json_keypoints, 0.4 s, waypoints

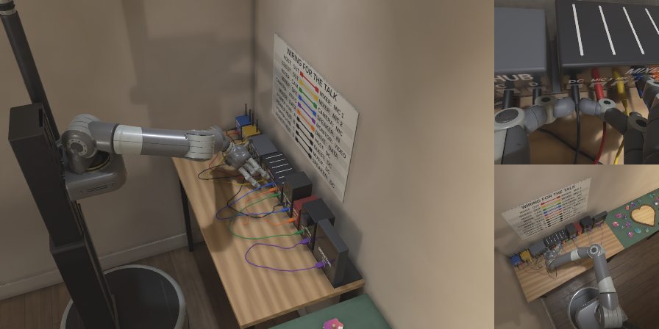R 740 113 42, 67 -17 -72, -15 -98 10, 4, tips 0 -15 158, 30 95 176, 0 13 162, -30 95 176. Base. Camera 155 -1349 1382, 26 72 -64, 94 -35 -1
{"arm": {"points": [659.2, 134.2, 127.8, 741.9, 125.1, 40.5, 738.2, 101.5, 42.8], "thumb": [0.0, -14.7, 157.7], "index": [30.3, 94.6, 176.1], "middle": [0.0, 12.6, 161.5], "ring": [-30.3, 94.8, 176.3]}, "base": [0.0, 0.0, 0.000]}

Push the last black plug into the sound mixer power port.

{"arm": {"points": [658.7, 134.2, 126.9, 742.2, 131.5, 38.7, 736.4, 94.6, 42.4], "thumb": [0.0, -23.4, 158.0], "index": [30.3, 101.6, 172.6], "middle": [0.0, 20.8, 160.9], "ring": [-30.3, 102.3, 172.3]}, "base": [-0.2, 0.0, 0.000]}
